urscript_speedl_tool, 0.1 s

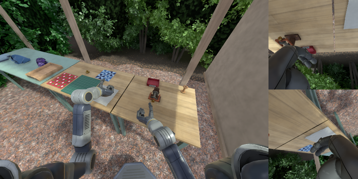R 75 498 325, 3 0 100, -57 82 2, 64, tips 15 7 124, 24 86 125, 7 86 125, -10 40 66, -21 39 60. L -186 417 463, 3 0 100, -45 -89 2, 60, tips 15 -9 124, 24 -84 125, 6 -84 125, -10 -40 66, -21 -39 60. Base. Camera 817, 0 71 70, 100 0 0

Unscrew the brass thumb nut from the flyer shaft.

speedl(in_tool([0.000, 0.000, 0.000, 0.00, 0.00, 0.00]), a=5) # right
rq_move(85) # right
set_thumb([0.000, 0.000, 0.000]) # right
set_index([0.000, 0.000, 0.000]) # right
set_middle([0.000, 0.000, 0.000]) # right
set_ring([0.000, 0.000, 0.000]) # right
set_little([0.000, 0.000, 0.000]) # right
speedl(in_tool([0.000, 0.000, 0.000, 0.00, 0.00, 0.00]), a=5) # left
rq_move(95) # left
set_thumb([0.000, 0.000, 0.000]) # left
set_index([0.000, 0.000, 0.000]) # left
set_middle([0.000, 0.000, 0.000]) # left
set_ring([0.000, 0.000, 0.000]) # left
set_little([0.000, 0.000, 0.000]) # left
set_base([0.085, 0.057, -0.17])
